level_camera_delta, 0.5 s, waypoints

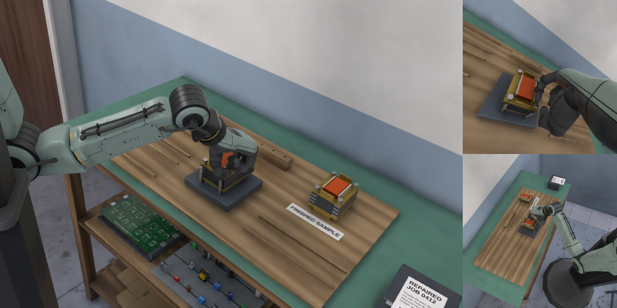R 50 650 798, 1 100 0, 83 -1 56, 0, tips 12 46 128, 35 68 131, 8 53 84, -13 50 75. Base. Camera 744, 5 59 80, 100 -9 0

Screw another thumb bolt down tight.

R491502504500498500500t511508497i494491496m500500500r500500500 B500500500
